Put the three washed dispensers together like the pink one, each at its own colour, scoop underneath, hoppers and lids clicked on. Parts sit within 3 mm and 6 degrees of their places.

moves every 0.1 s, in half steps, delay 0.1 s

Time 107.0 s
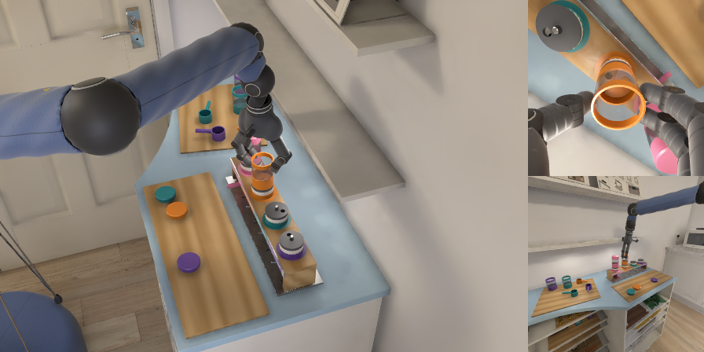C542 R499743533504599512414497552046t500466676i515534677m485535677e436634434

hold
R496510500
R496502500
R496500500
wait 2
Rt500514496i500489498m500488498
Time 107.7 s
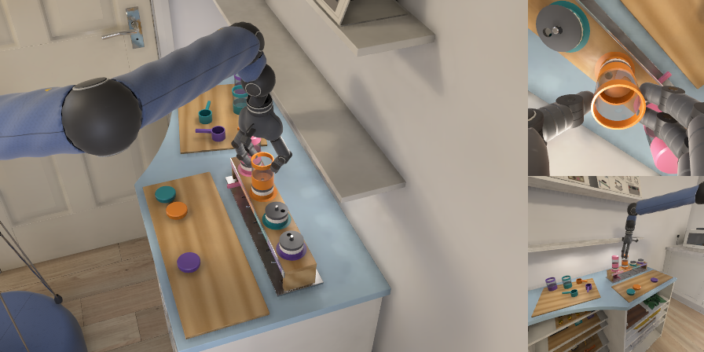C542 R499743533503599512414496552046t500466676i515535678m485535678e435634434

R496500500t500501500i500499500m500499500
R496498500t500499500i500501500m500501500
R496494500t500498500i500503500m500503500
R494472500t500497500i500504500m500504500
R492446499t500492500i500508500m500508500e490478495
R477418494502502498500t500484500i500513500m500513500e480468480
R459408493504504498500t500488500i500510500m500510500e475468470
R449416516504504498500e480472482
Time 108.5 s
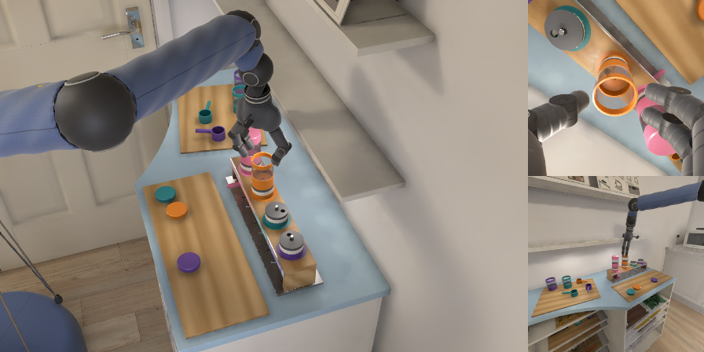C542 R497733532504599513415497552066t500455676i515544678m485544678e433629431

R448440547504502498500e493478507
R454474578504502498500i500501500e509488533
R462500599504504498500e522502552
R469518609506504496500e527508562
R471524609506504496500e525510562
